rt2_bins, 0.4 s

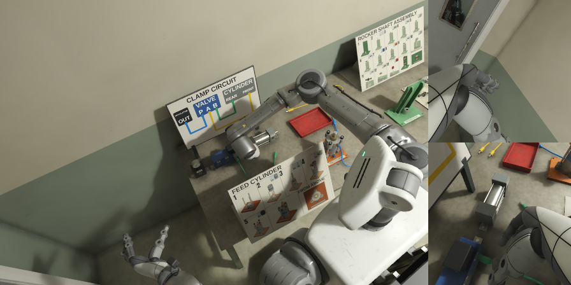R 598 20 919, 45 34 -83, -12 -89 -43, 12, tips 16 31 122, 18 71 124, 7 47 80, -11 44 72. L 390 496 1231, 89 -32 -32, -34 -94 1, 104, tips 9 10 133, 25 -112 135, 6 -113 135, -11 -113 131. Base. Camera 28 326 1990, 55 -18 -82, -54 -83 -17

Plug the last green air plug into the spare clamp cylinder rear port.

0 121 104 120 113 127 105 222 128 128 128 128 129 128 128 128 128 128 128 128 128 128 128 128 128 128 0 128 128 128 128 128 128 128 128 128 128 128 128 128 128 128
